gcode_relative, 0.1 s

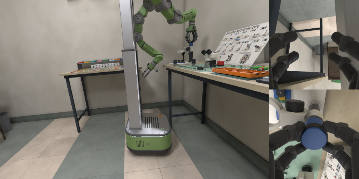R 488 216 1044, 0 0 -100, 95 30 0, 23, tips 19 -20 146, 18 19 146, -18 20 146, -18 -20 145. L -11 205 731, -67 8 -74, -11 -99 0, 50, tips 18 33 147, 18 -33 147, -18 -33 147, -18 33 147. Base. Camera 48 -1208 943, -13 96 -26, 99 11 -8

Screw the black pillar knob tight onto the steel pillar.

T1 G91 G1 X-0.1 Y0.0 Z-0.8 A-0.3 B0.0 C-0.5 S8.7
T2 G91 G1 X0.0 Y0.0 Z0.0 A0.0 B0.0 C0.0 S50.2
